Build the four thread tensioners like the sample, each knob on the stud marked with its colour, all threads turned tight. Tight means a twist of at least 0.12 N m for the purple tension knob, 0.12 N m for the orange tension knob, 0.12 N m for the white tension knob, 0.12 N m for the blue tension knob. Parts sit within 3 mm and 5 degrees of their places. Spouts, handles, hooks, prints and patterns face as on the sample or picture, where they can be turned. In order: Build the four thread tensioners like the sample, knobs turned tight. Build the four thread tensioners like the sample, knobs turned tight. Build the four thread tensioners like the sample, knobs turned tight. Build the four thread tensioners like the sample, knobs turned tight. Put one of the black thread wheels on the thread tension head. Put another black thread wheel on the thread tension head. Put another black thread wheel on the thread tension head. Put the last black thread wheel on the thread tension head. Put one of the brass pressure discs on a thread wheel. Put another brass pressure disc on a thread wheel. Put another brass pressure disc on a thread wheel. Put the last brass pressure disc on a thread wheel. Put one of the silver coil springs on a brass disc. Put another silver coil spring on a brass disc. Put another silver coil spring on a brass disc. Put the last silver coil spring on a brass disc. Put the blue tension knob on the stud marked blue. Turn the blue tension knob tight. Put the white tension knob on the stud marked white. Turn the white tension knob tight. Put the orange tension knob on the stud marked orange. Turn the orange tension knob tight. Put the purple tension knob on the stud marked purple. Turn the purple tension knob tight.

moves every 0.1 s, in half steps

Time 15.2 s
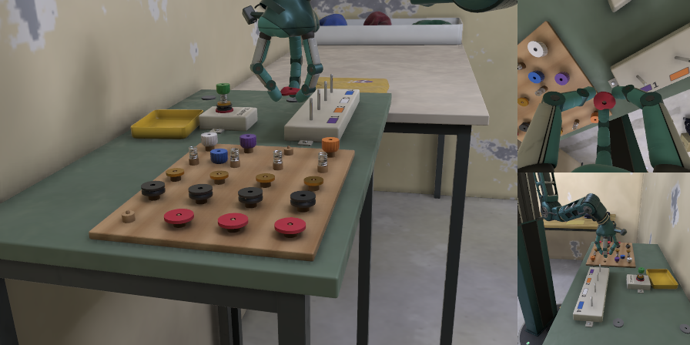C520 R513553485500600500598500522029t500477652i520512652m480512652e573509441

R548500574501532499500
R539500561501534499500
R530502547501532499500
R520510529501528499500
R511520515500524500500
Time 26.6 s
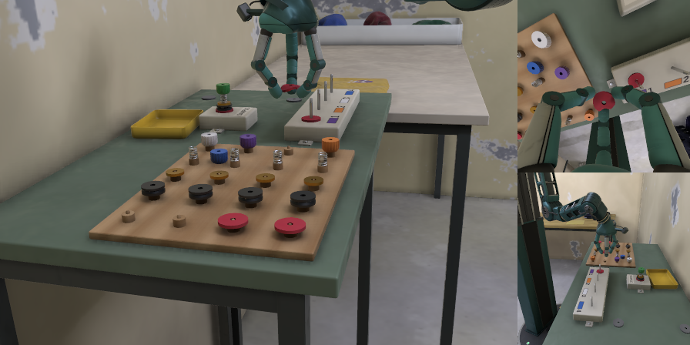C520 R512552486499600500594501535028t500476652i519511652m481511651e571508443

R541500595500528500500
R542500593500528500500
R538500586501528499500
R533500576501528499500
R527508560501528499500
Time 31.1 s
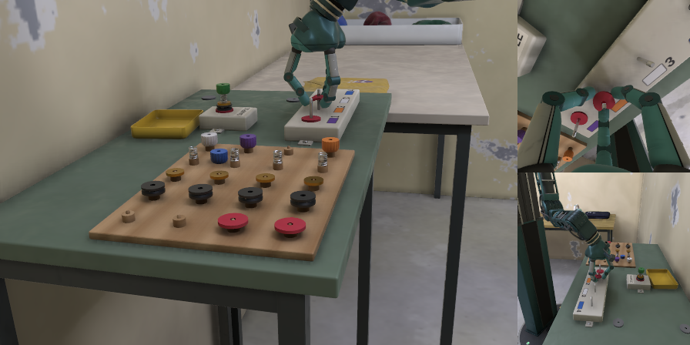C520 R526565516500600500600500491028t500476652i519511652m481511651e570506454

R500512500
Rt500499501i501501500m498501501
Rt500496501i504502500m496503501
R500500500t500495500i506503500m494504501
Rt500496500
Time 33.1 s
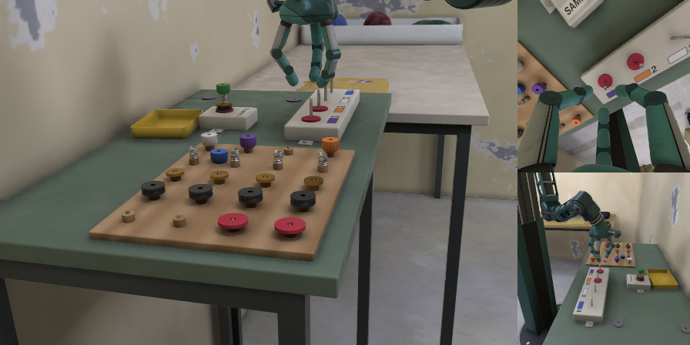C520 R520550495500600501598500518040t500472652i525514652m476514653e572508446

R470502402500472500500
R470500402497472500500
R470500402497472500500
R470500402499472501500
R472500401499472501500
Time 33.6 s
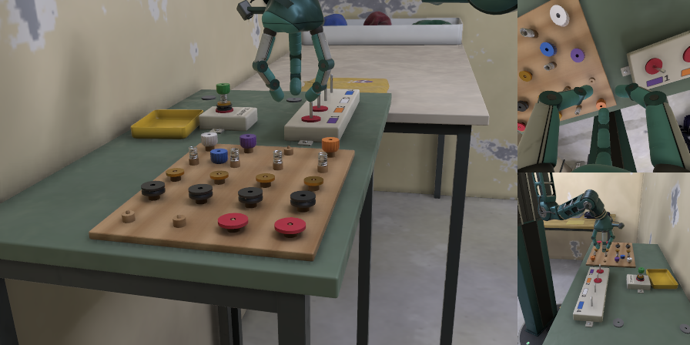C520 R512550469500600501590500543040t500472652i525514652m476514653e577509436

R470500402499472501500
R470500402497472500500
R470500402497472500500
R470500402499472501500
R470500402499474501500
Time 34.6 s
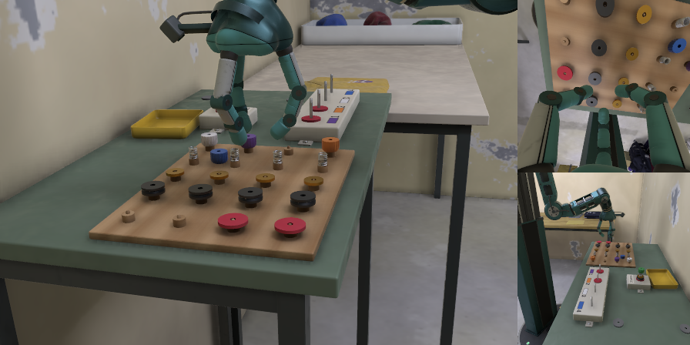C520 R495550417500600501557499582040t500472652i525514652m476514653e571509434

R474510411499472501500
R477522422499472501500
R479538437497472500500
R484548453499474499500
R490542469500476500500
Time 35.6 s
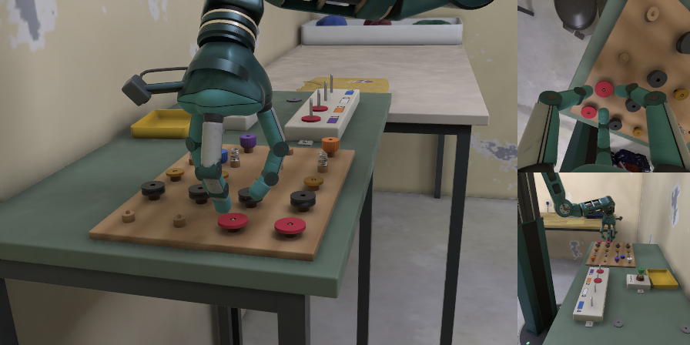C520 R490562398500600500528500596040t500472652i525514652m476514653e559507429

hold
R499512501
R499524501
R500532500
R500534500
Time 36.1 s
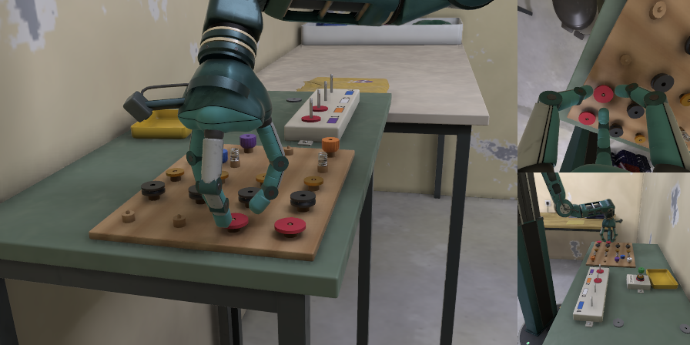C520 R490567398500600500528500596040t500472652i525514652m476514653e559507429

R500526500
R500516500
hold
hold
hold
R500500500t500504500i496498500m504498500
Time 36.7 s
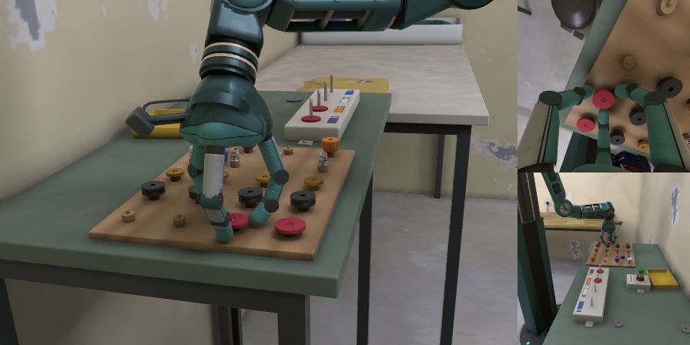C520 R490570398500600500528500596039t500472652i525514652m476514653e559507429

Rt500501499i498499499m503499499
Rt500501500i499499500m502499500
Rt500501500i499499500m502499500
Rm502499500
Rt500499500i501500500m501500500
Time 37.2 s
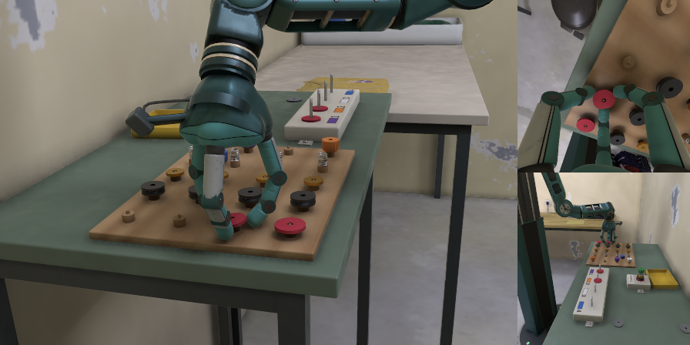C520 R490570398500600500528500596033t500475652i522513652m479512652e559507429

Rt500501500i498499500m502499499
hold
Ri499499500m500500501
Ri499499500m501499500
Rt500501500
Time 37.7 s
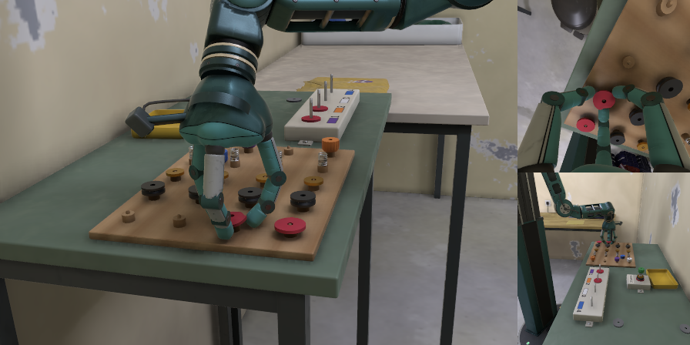C520 R490570398500600500528500596031t500476652i521512652m480511652e559507429

Ri499499500
hold
R500496500t500501500
R500488500
R502472507500504500500
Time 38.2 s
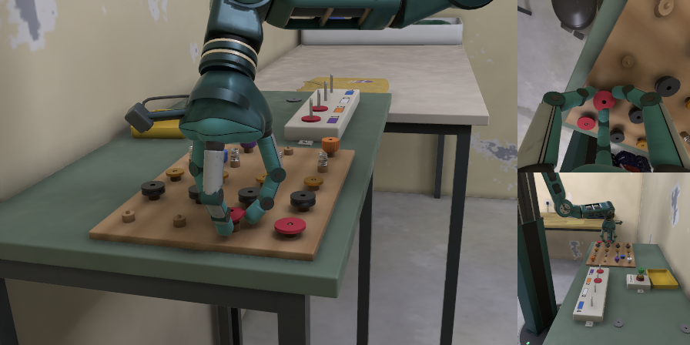C520 R490568398500600500528500596029t500477652i520512652m481511652e559507429

R506454520500512500500
R513442539500518500500
R518438560500522500500
R525444580500524500500
R529458595501526499500
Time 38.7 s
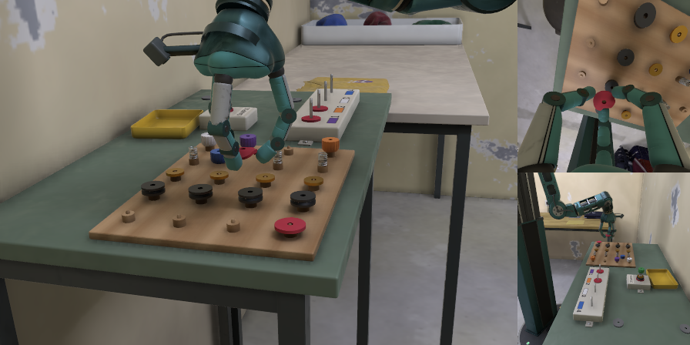C520 R494554412499600500545501589029t500477652i520512652m481511652e566508432

R531474602501526499500
R530490606501526499500m499500500
R530500606501526499500
R531502605501526499500
R531502605501526499500
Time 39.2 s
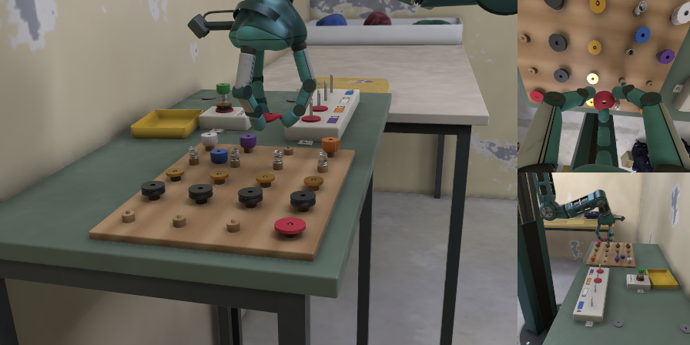C520 R503552440500600499565501576030t500477652i520512652m480511652e575509435

R530502606501526499500
R530502606503526500500
R531502605503524500500
R531502605501524499500
R530502606501526499500
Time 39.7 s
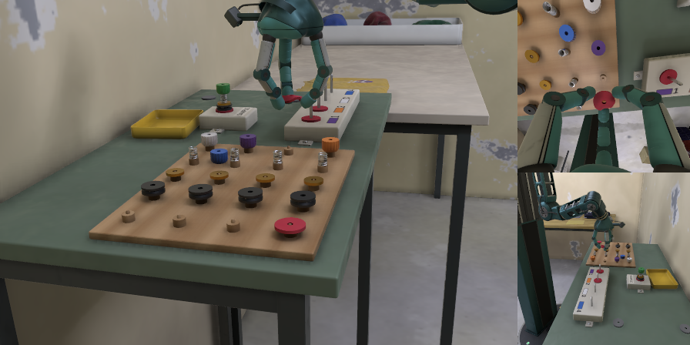C520 R510552465500600499580501560030t500477652i520512652m480511652e576509437

R529500608501526499500
R530500606501526499500
R530500606503526500500
R531502605503526500500
R531500605500524500500
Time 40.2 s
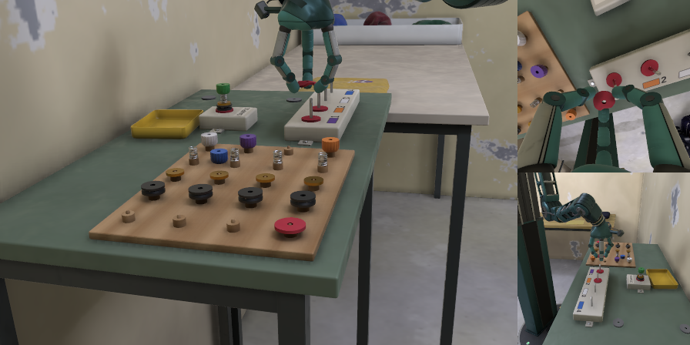C520 R520552496500600500593500537030t500477652i520512652m480512652e571508446

R531500605500524500500
R530500606501526499500
R530500606501526499500
R528498599503526500500
R526500589503526500500
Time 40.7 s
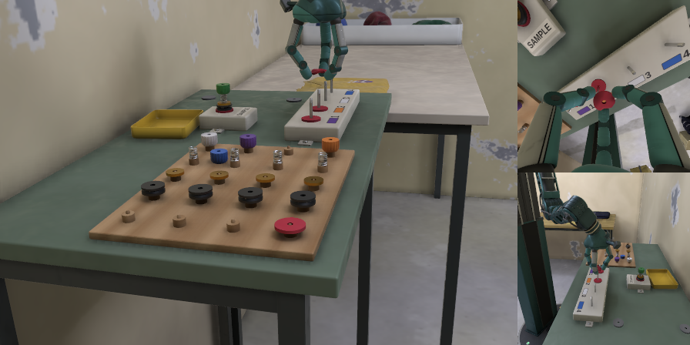C520 R528552523500600500599500515030t500477652i520512652m480512652e568504463

R521504574501526499500
R518510557500526500500
R513518542501524501500
R507522525503520500500
R503520511501514499500
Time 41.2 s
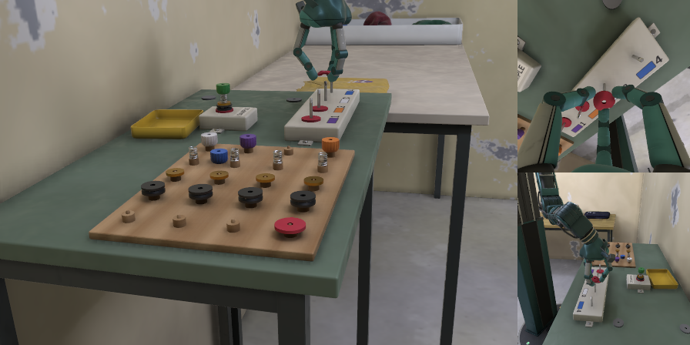C520 R532555535500600500600500495030t500477652i520512652m480512652e568500471

R500516503
R500512500
hold
hold
R500500500
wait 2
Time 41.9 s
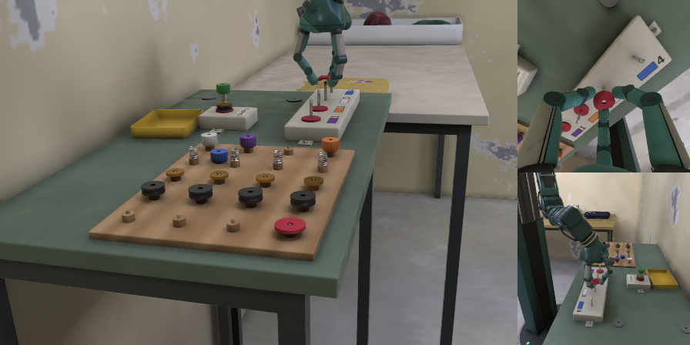C520 R532558535500600500600500492030t500477652i520512652m480512652e568500471

R500504500500502500500
R500508500
R500510497
R499508499
R500506500
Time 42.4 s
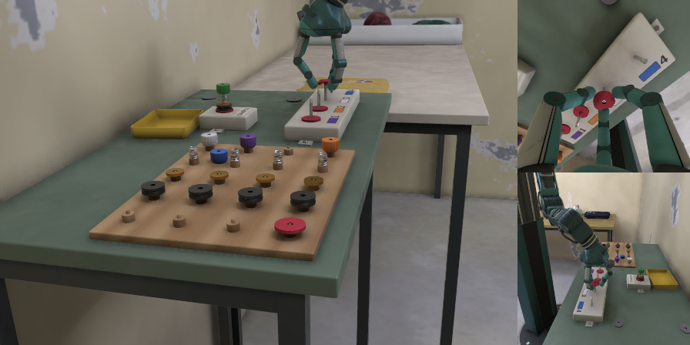C520 R532560535500600500600500491030t500477652i520512652m480512652e568500470

hold
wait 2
R500502500
R500506500
R500510500
R500512500
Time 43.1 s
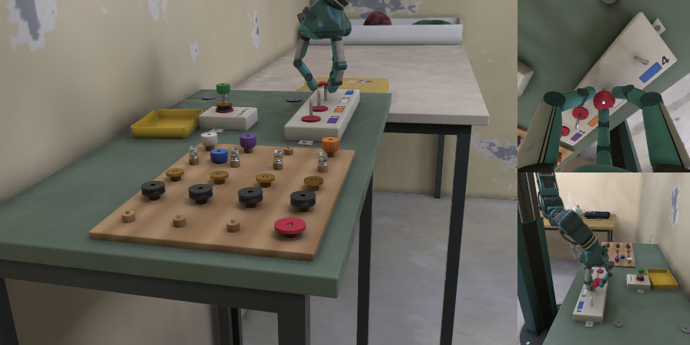C520 R532561535500600500600500491030t500477652i520512652m480512652e568500470

R500516500
R500520500
R499518499
R499512499
R499506501t500499500i501501500m499501500
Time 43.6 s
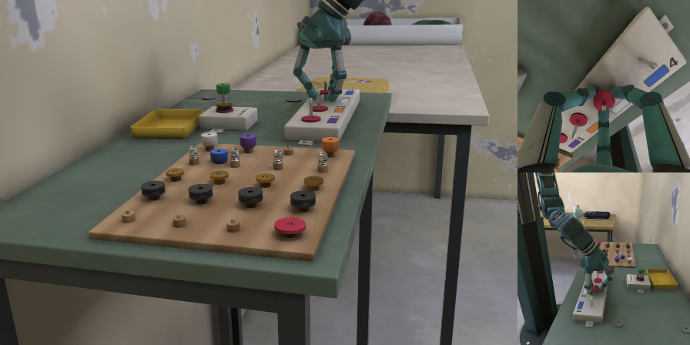C520 R532565535500600500600500491030t500477652i520512652m480512652e568500471

Rt500496500i503502500m496502500
R500500500t500495500i505503500m495503500
Rt500496500
hold
Rt500499500
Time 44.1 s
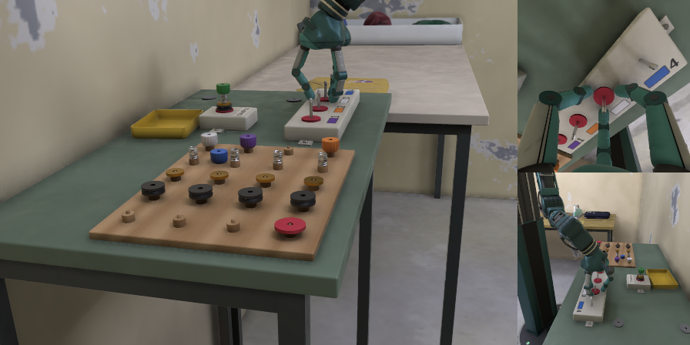C520 R532566535500600500600500491041t500471652i525514652m475514652e568500471

hold
hold
hold
R500486500t500502499i498499499m502499499
R500468497500498500500t500506498i493496498m506496498
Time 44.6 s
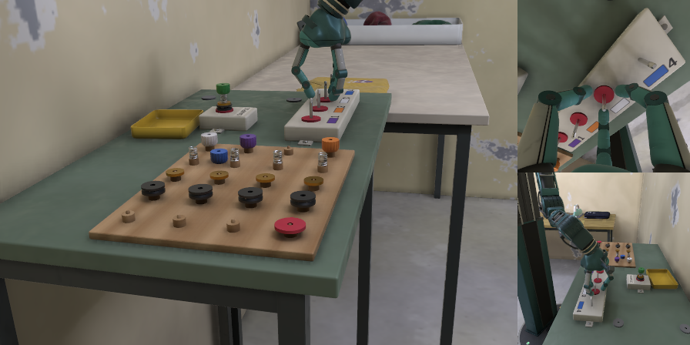C520 R532564535500600500600500491039t500472652i524514652m476514652e568500471

R498446487500492500500t500501500i498499500m502499500
R496436472500486500500t500504499i494497498m506497498
R491442448500480500500t500497501i503502501m497502501
R487460426500476500500
R483478409500474500500
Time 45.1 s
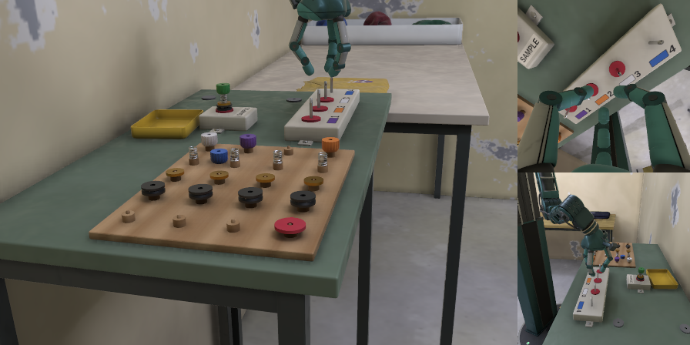C520 R529550523500600501600500508037t500473652i523513652m477513652e569503464

R483492397499474499500i502501501m498501501
R481500393499474499500
R480502392497474500500
R480502392499476501500
R483500392499476501500
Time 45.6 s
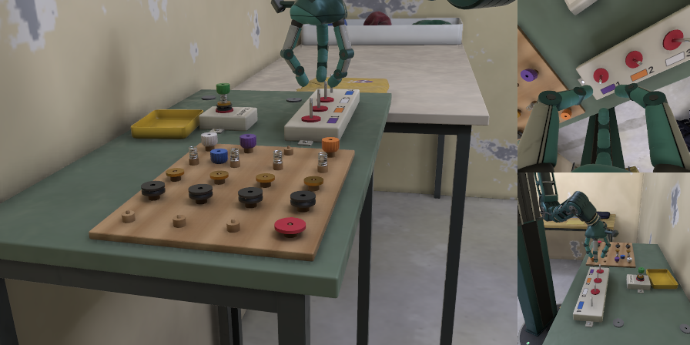C520 R525550497500600501596500529040t500472652i524514653m475514652e573508446

R483500392499474499500
R481500393499474499500
R480502392499474501500
R481502393499476501500
R481500393497476500500
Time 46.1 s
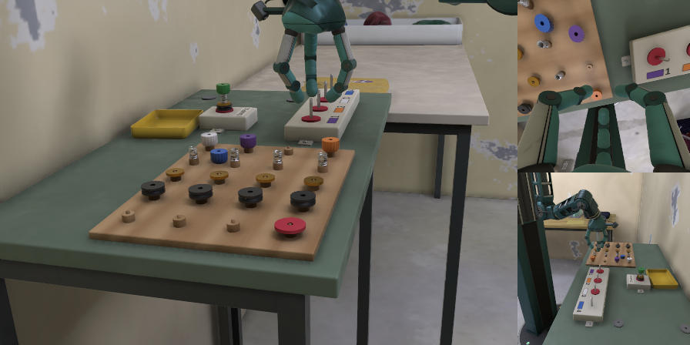C520 R519550465500600501585499552040t500472652i524514653m475514652e581509432

R481498393499474501500
R480500392499474501500
R480502392497474500500
R480500392497476500500
R481500393499476501500
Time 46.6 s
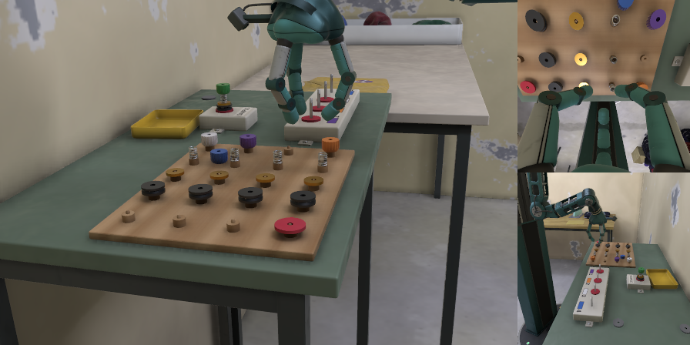C520 R514550437500600501571499571040t500472652i524514653m475514652e587509431

R480500392499474501500
R480500392497474500500
R478500390497476500500
R479502393497476500500
R482512402497474500500
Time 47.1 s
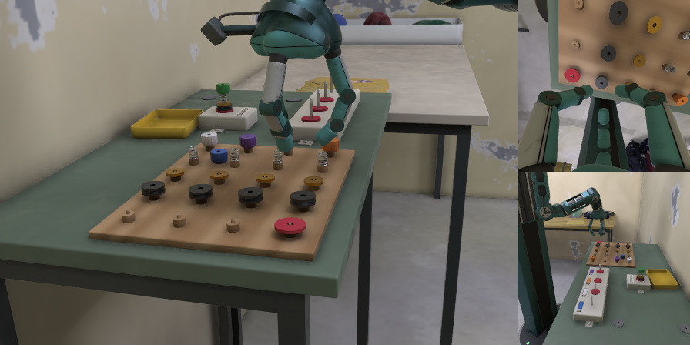C520 R509550408500600501552500585040t500472652i524514653m475514652e582509434

R484524412499474501500
R486538430499474501500
R489546447497476500500
R491542465497478500500
R494530480499482501500
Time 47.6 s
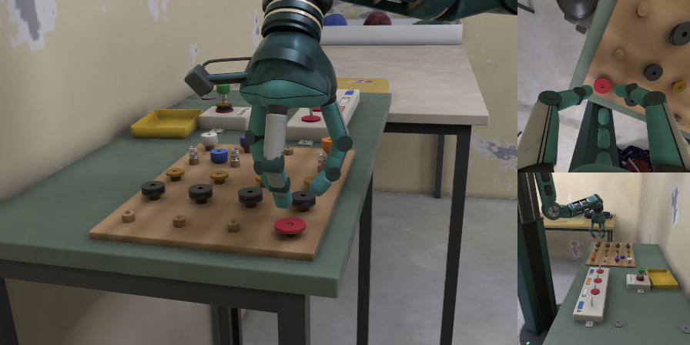C520 R506560393500600500532500595040t500472652i525514653m475514652e574509432

R497516492500490500500
R499508499
hold
hold
hold
R499510501
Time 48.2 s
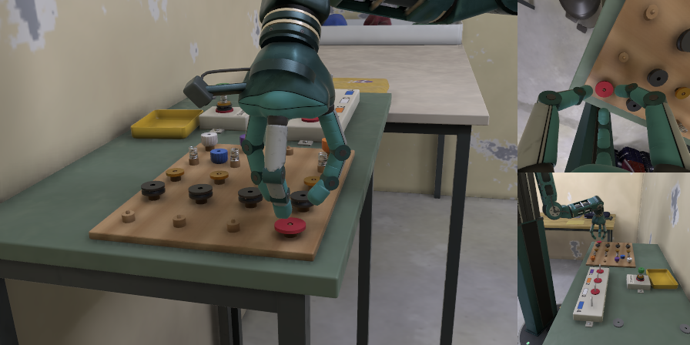C520 R506562393500600500530500595040t500472652i525514653m475514652e573509431

R500522503
R500532503
R500536500
R500528500
R500516500
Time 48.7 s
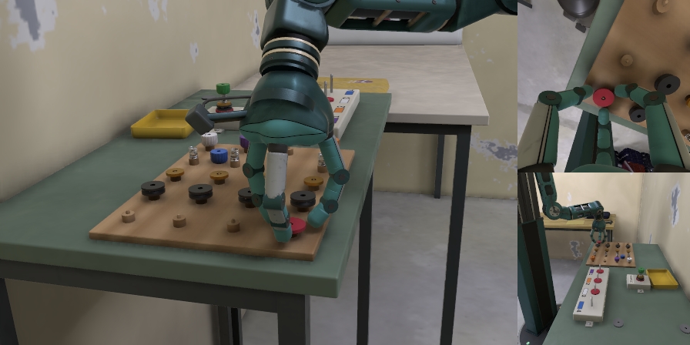C520 R506569393500600500530500595040t500472652i525514653m475514652e573509431

R500506500
hold
hold
Rt500504500i496498500m504498500
Rt500501500i498499499m502499499
Rt500501500i498499500m501499500
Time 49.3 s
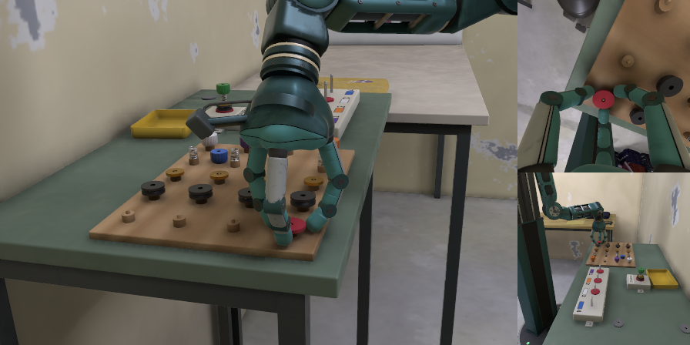C520 R506570393500600500530500595035t500474652i522513652m478513652e573509431

Rt500501500i498499500m502499500
Ri498499500m502499500
Rt500500501i499500500m501500500
Rt500501500i498499500m502499500
Ri498499499
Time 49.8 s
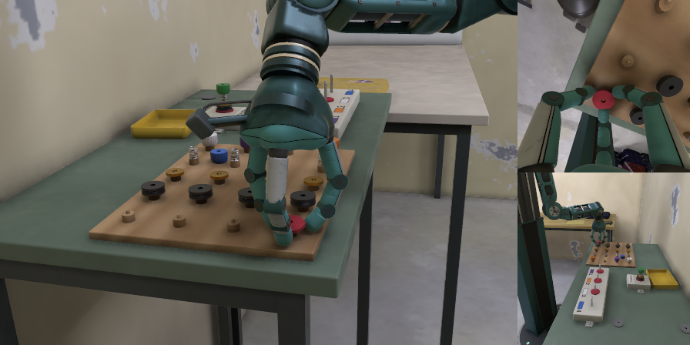C520 R506570393500600500530500595032t500475653i521512652m479512652e573509431

Ri499500500m499500500
Rt500502499i498499499m501499499
hold
hold
R500492500t500501500
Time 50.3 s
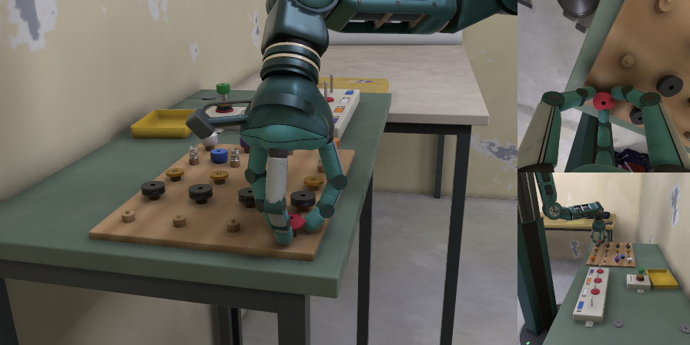C520 R506570393500600500530500595029t500476652i519511651m480511651e573509431

R500480503
R502462513500506500500
R505446527500514500500
R511440551500520500500
R514440570500522500500
